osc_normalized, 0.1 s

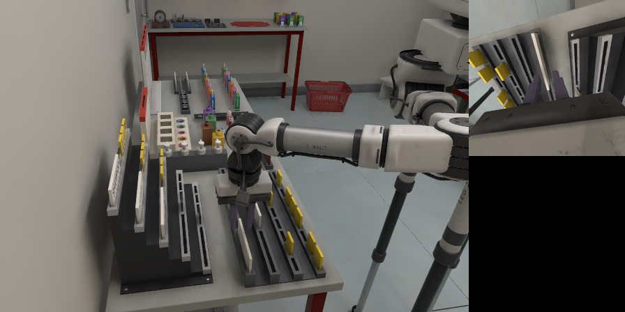R 664 259 116, 1 0 -100, 97 23 1, 24. Base. Camera 661 870 656, 3 -86 -52, -100 -5 3

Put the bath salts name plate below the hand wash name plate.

[-0.012, 0.020, -0.036, 0.000, 0.000, 0.000, 0.57, 0.000, 0.000, 0.000]
